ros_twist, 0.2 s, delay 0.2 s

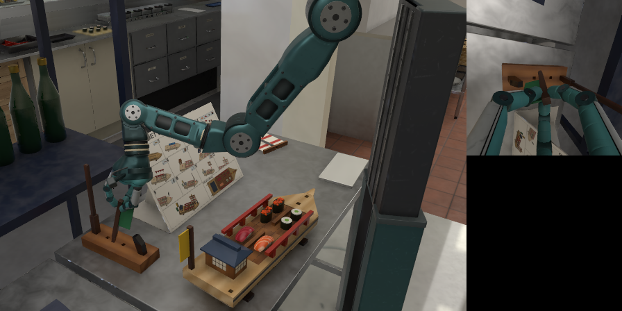R 561 67 191, 37 -2 -93, 64 -71 28, 9, tips 0 -13 152, 12 7 152, -10 6 151. Base. Camera 165 970 831, 11 -88 -46, -99 -13 2

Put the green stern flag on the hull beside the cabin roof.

twist: {linear: {x: -0.104, y: 0.105, z: 0.027}, angular: {x: -0.26, y: -0.65, z: 1.24}}
gripper: {position: 0.000}
thumb: {thumb_x: 0.000, thumb_y: 0.000, thumb_z: 0.000}
index: {index_x: 0.000, index_y: 0.000, index_z: 0.000}
middle: {middle_x: 0.000, middle_y: 0.000, middle_z: 0.000}
cmd_vel: {linear: {x: 0.000, y: 0.000}, angular: {z: 0.00}}
